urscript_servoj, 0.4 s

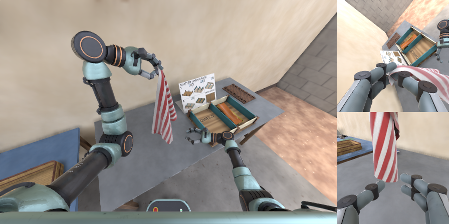R joints 8 14 72 87 -74 -5, 520 -133 185, 29 90 -31, 95 -31 0, 27, tips 0 -22 145, 12 21 147, -12 22 147. L joints 49 -8 114 41 -111 18, 570 41 629, 50 -71 -50, -70 1 -71, 0, tips 0 5 145, 12 -1 146, -12 -1 146. Torso joints 872. Base. Head 0 48. Camera 131 0 852, 67 0 -74, 0 -100 0
servoj([0.1449, 0.2419, 1.2579, 1.5258, -1.2945, -0.0814]) # right
rq_move(201) # right
set_thumb([0.000, -0.022, 0.145]) # right
set_index([0.012, 0.021, 0.147]) # right
set_middle([-0.012, 0.022, 0.147]) # right
servoj([0.8492, -0.1357, 1.9910, 0.7125, -1.9404, 0.3057]) # left
rq_move(255) # left
set_thumb([0.000, 0.005, 0.145]) # left
set_index([0.012, -0.001, 0.146]) # left
set_middle([-0.012, -0.001, 0.146]) # left
set_torso([0.872])
set_base([0.000, 0.000, 0.0000])
set_head([-0.0007, 0.8380])

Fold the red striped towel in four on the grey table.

set_thumb([0.000, -0.022, 0.146]) # right
set_middle([-0.012, 0.022, 0.146]) # right
set_thumb([0.000, -0.023, 0.127]) # left
set_index([0.012, 0.021, 0.133]) # left
set_middle([-0.012, 0.022, 0.132]) # left
